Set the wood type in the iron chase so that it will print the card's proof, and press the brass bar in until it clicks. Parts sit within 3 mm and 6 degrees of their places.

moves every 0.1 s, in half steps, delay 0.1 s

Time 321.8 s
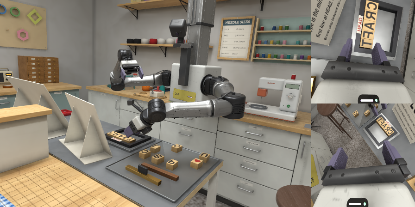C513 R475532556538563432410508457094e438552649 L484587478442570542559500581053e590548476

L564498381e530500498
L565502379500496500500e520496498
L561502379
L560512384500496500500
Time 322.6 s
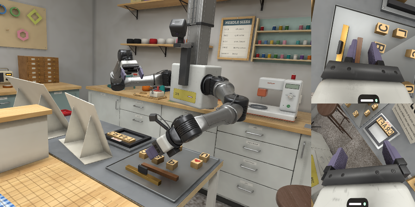C513 R475532556538563432410508457094e438552649 L506592436440569540555500583032e590551477

L502514491
hold
hold
hold
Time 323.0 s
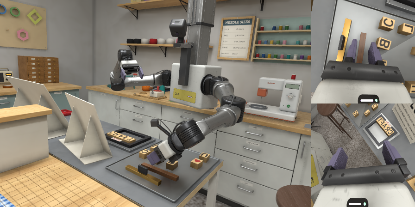C513 R475532556538563432410508457094e438552649 L507594435440569540555500583032e589552477

L500502500
L498508500500502500500
L498518498500504500500
L496526501
L498528500
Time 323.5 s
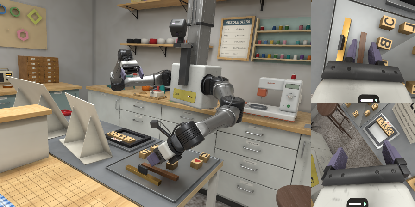C513 R475532556538563432410508457094e438552649 L507596435441569541556500583032e587553477

L500526500
L500520498
L500510500
hold
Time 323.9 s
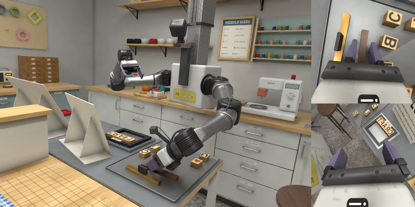C513 R475532556538563432410508457094e438552649 L506601435441569541557500582032e585556478

L500500500
hold
L500500500500500500468
hold
hold
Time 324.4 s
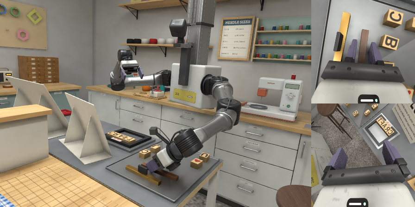C513 R475532556538563432410508457094e438552649 L506601435441569541557500582032e585556478

hold
hold
hold
hold
